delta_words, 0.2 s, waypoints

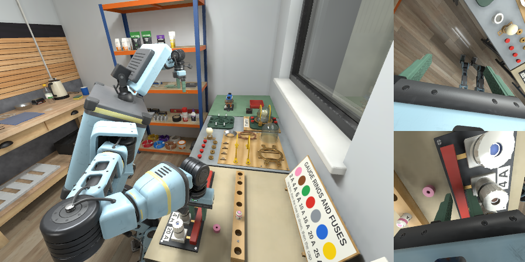R -27 570 423, 0 100 0, -97 0 24, 30. L -123 304 1198, 0 100 0, 37 0 -93, 110. Base. Camera 1461, -3 47 88, 100 6 0

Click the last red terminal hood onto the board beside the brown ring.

R up 44 tipaway 1 open 29 L right 0 B501500500
